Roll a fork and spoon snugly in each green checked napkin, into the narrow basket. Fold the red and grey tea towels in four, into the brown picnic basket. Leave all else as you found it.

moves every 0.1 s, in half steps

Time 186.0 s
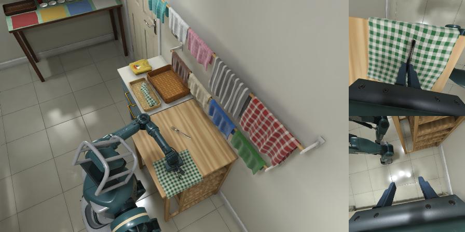C554 R550856291484594531588500547060e495802236 L515866403513599506410514458006e463811461

L488500524 B500487500
L489500520 B500488500
L491500519 B500489500
L492500517 B500490500
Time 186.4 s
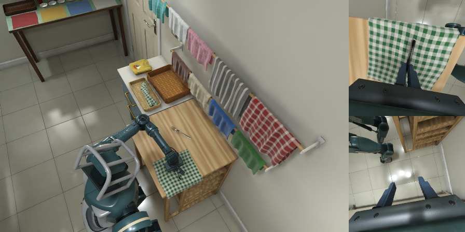C554 R552856287484594531588500547060e497802231 L515866403513599506410514458006e462811460

L491500516 B500491500
L492500512 B500493500
L496500510 B500494500
L497500509e496492504 B500496500
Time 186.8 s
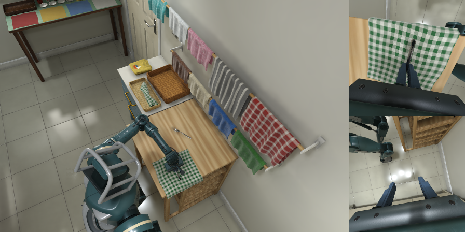C554 R554856284484594531588500547060e499802228 L515866403513599506410514458006e461811459

hold
hold
hold
hold
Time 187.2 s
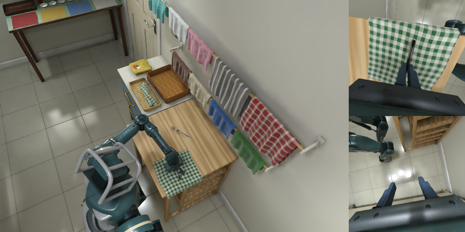C554 R554856283484594531588500547060e499802228 L515866403513599506410514458006e461810459

hold
R500500500 L500504492
L499508480
L500514465
L502520455
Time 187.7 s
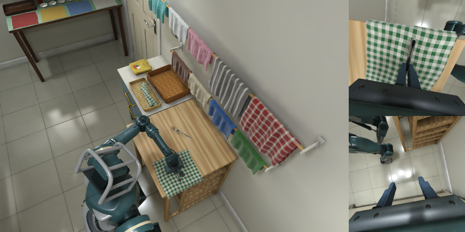C554 R554856283484594530588500547060e499802228 L515868399513599506410514458006e464811457

L501522452500498500500
L500524450
L500522459
L501518470
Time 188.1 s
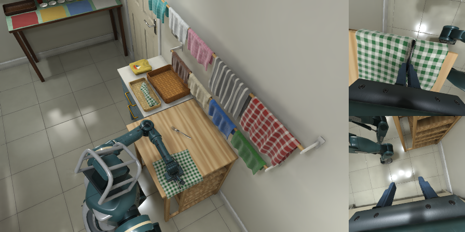C554 R554856283484594530588500547060e499802228 L515873390513599506411514457006e469815451

L501516482
L501514490
L501512496
L501512496
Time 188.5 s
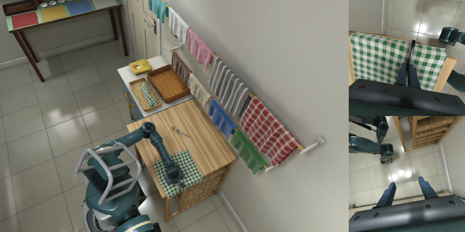C554 R554856283484594531588500547060e499802228 L515876387513599506411514457006e471817449

L501510496
L500510497
L500506497
L500504497
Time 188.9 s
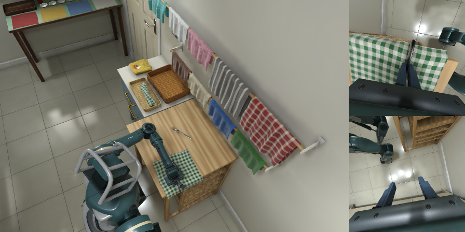C554 R554856283484594531588500547060e499802228 L515878386513599506411514457006e471818448

hold
hold
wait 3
L500500500500500500504
hold
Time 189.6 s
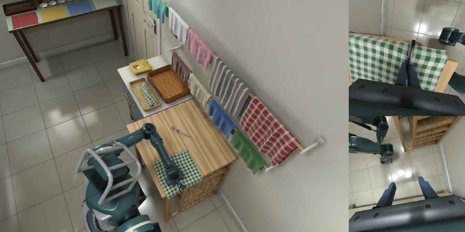C554 R554856283484594531588500547060e499802228 L515878386513599506411514457007e471818448

L500500500500500500508
hold
L500498500500500500504
hold
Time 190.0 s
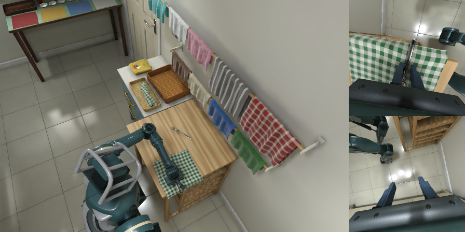C554 R554856283484594531588500547060e499802228 L515878386513599506411514457019e471818448

L500498500500500500505
hold
L500498500
hold
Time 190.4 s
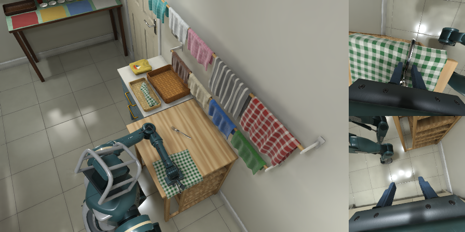C554 R554856283484594531588500547060e499802228 L515878386513599506411514457024e471818448

hold
hold
L500490503500500500503
L500478503500500500504
L500466506
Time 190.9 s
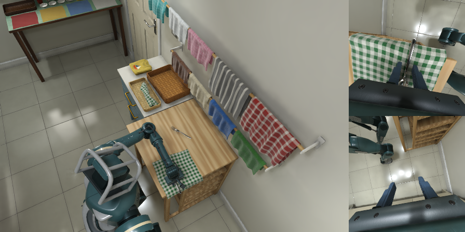C554 R554856283484594531588500547060e499802228 L515875386513599506411514457028e471817448

L499460507
L499464510
L499474510
L500484517496496499503
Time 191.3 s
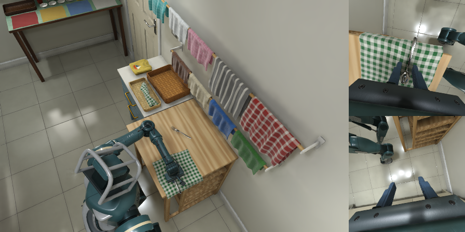C554 R554856283484594531588500547060e499802228 L515868388513599506411514457028e470813450

L502494524491490497500
L504500537490488496500e467498535
L506500549490490496500
L506500563491490495500
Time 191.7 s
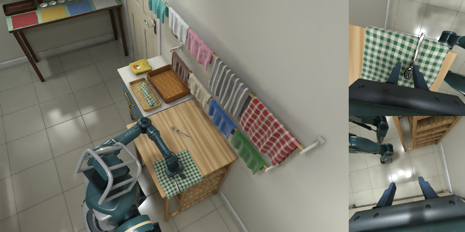C554 R554856283484594531588500547060e499803228 L516867396515599500414513450031e464813456

L508500573490490496500
L509500583491490497500
L510500592491488497500
L510500597490488496500
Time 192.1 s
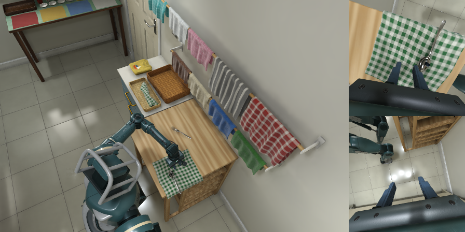C554 R554856283484594531588500547060e499803228 L518867413518598495419512443031e452814465

L510500603491490495500
L510498606491490495500
L510498606490490496500
L512498610490488496500e457498517
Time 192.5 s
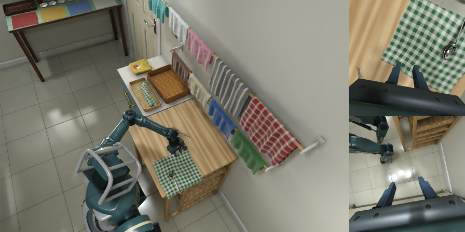C554 R554856283484594531588500547060e499803228 L520867435521597489424510436031e440815471

L512500607493488496500e466494512
L510500606493490496500
L511498602491490495500
L510498595490490496500
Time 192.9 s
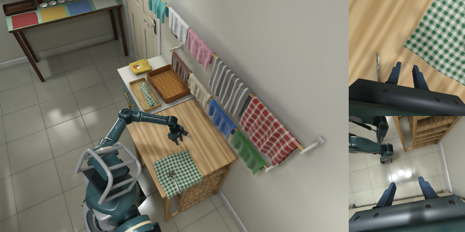C554 R554856283484594531588500547060e499802228 L522867454525596485429508430031e434815473

L510500592490488496500
L509500580491488497500
L509500572493488496500
L506500558491490495500
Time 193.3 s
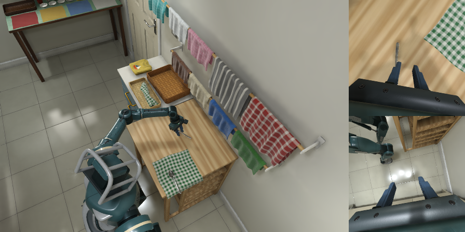C554 R554856283484594531588500547060e499802228 L525867475529594480436504423031e435816473

L506500549491490495500
L505498532490490496500
L503498520491490497500
L502500510
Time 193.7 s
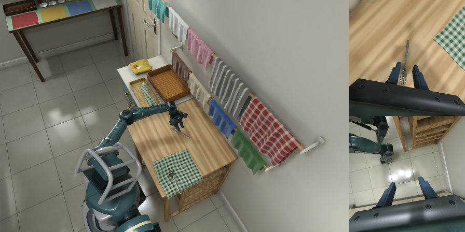C554 R554856283484594531588500547060e499802228 L526866482534591476442500419031e436817472

hold
hold
hold
L504514496500496500497
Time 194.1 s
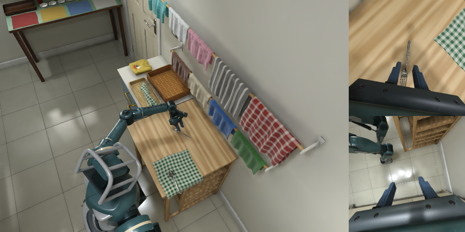C554 R554856283484594531588500547060e499802228 L526867483534591476443500418031e436817472

L508530491500494500495
L510544490500494500500
L510544493e504510496
L504536496500496500500
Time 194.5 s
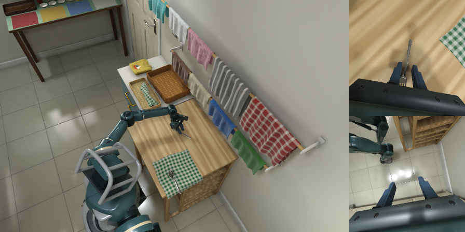C554 R554856283484594530588500547060e499802228 L528875481535591477446500416026e437820471

L501524499
L500516500
L500510500
hold
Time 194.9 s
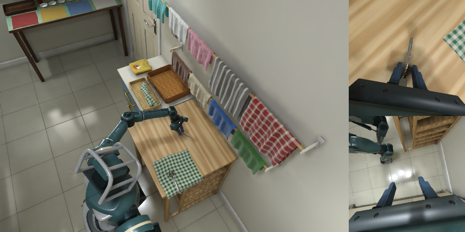C554 R554856283484594531588500547060e499802228 L528878481535591477446500416026e437821471

L500502500
hold
hold
L500500500500500500495
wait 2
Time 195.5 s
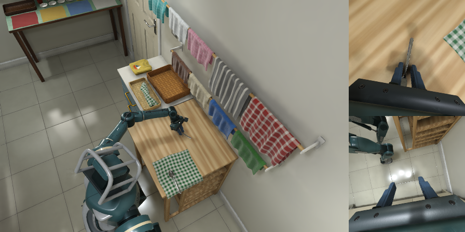C554 R554856283484594531588500547060e499802228 L528879481535591477446500416021e437821471

hold
L500498500500500500495
hold
L500498500500500500495
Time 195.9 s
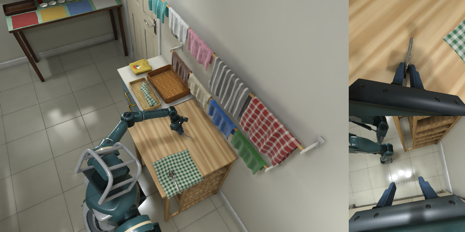C554 R554856283484594531588500547060e499802228 L528878481535591477446500416012e437821471

hold
L500500500500500500497
hold
L500500500500500500497
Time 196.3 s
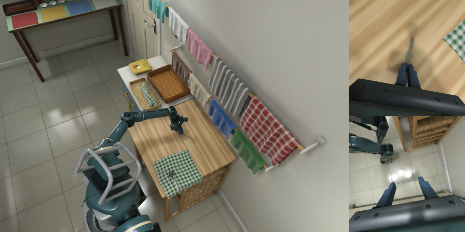C554 R554856283484594531588500547060e499802228 L528878481535591477446500416006e437821471

hold
hold
hold
hold
L500500500500500500504
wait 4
L500496500
L499490499
L497482497
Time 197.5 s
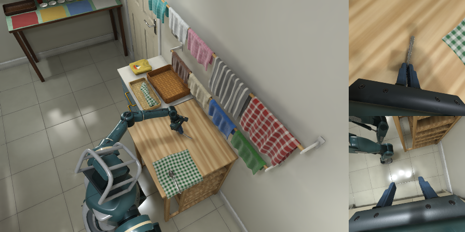C554 R554856283484594531588500547060e499802228 L528877481535591477446500416005e437821471

L496478496
L495478490
L494480480
L490480463
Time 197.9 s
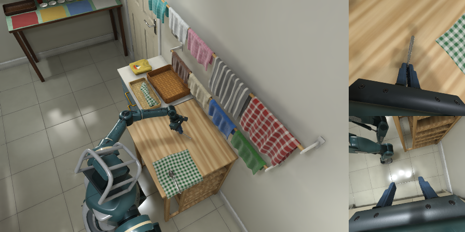C554 R554856283484594531588500547060e499802228 L526873478535591478447500416005e435819472

L490480449
L490480435
L489480424
L486480418
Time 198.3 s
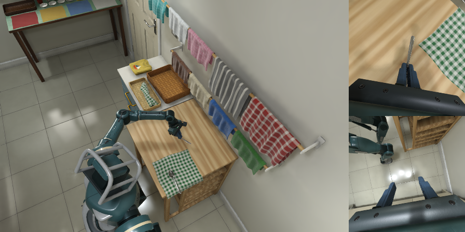C554 R554856283484594531588500547060e499802228 L524868463535591478447500415005e430818474

L486482413499502499500
L488486411e494490503
L488488411
L488490417
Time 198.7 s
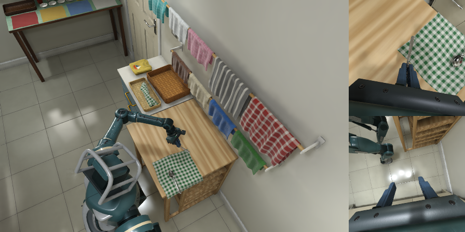C554 R554856283484594531588500547060e499803228 L521865445536591477446500416005e428816474

L489494421
L491500425499508501500
L491502425500518500500
L489506424500522500500
